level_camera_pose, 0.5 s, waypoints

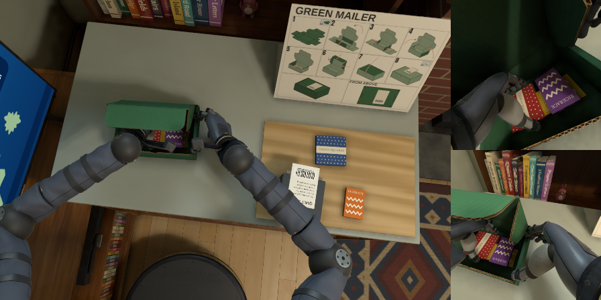R -83 968 287, -58 81 3, 11 4 99, 84, tips 15 -3 124, 21 96 126, 4 96 126, -13 96 121, -28 97 106. L -220 1026 313, 0 100 0, -7 0 -100, 91, tips 15 5 124, 21 -101 125, 4 -101 125, -13 -102 121, -27 -96 106. Base. Camera 1214, 0 97 24, 100 0 0
R479742322442581503511504599084t500500500i500500500m500500500r500500500l500500500 L445757328500600500493500400091t500500500i500500500m500500500r500500500l500500500 B500500500

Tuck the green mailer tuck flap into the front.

R479745321443582502510505599069t494505500i498494501m501500500l500501500 L445754328500600500493500400092m500499500l500498500
